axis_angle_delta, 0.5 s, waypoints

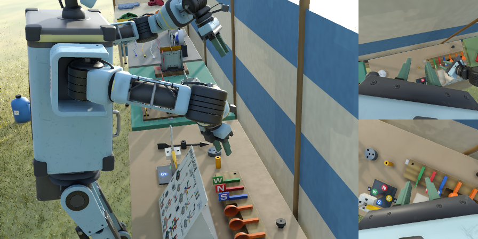R 441 -132 886, 32 15 -93, 42 -91 0, 36. L 539 74 1175, 40 -30 -87, -59 -81 1, 36. Base. Camera -75 -1459 1644, 24 88 -41, 95 -30 -7

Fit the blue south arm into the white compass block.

right position: 3.3 -10.7 -6.6; rotation: -0.01 -0.01 -1.00 32.1
left position: 0.0 0.0 0.0
